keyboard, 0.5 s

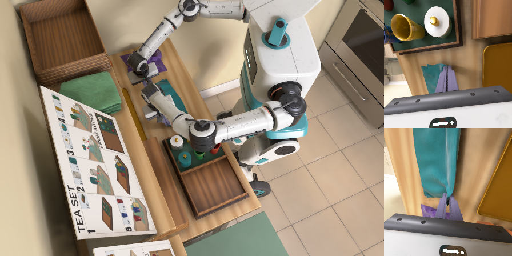R -175 1193 907, 9 96 27, -91 18 -36, 9. L -84 1192 703, 18 98 9, -90 20 -39, 2. Base. Camera 1230, 2 87 49, 100 -3 0

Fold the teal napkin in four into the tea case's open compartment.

R> a5 r44 s2 k2 q1 j4 x5 L> a5 r44 s2 k2 j4 x2
